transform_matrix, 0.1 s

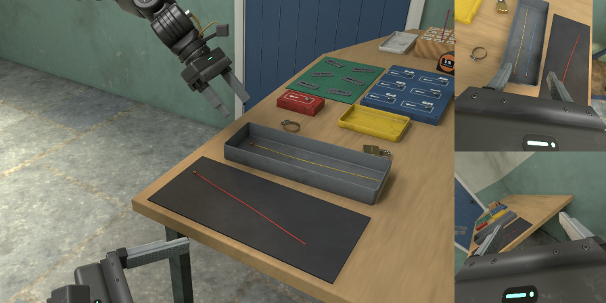R 390 -411 161, 98 15 -9, 13 -97 -19, 110. L 592 84 122, 49 -52 -70, -74 -68 0, 71. Camera 330 -739 556, 24 81 -54, 96 -29 -1
right matrix: 0.119 0.133 0.984 0.390 -0.174 -0.973 0.152 -0.411 0.977 -0.190 -0.093 0.161; gripper: 0.110
left matrix: 0.472 -0.735 0.486 0.592 -0.517 -0.678 -0.522 0.084 0.714 -0.005 -0.700 0.122; gripper: 0.071

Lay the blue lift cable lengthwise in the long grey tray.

right matrix: 0.119 0.132 0.984 0.390 -0.174 -0.973 0.152 -0.411 0.977 -0.190 -0.093 0.161
left matrix: 0.465 -0.736 0.492 0.590 -0.506 -0.677 -0.535 0.086 0.727 0.000 -0.687 0.129; gripper: 0.077
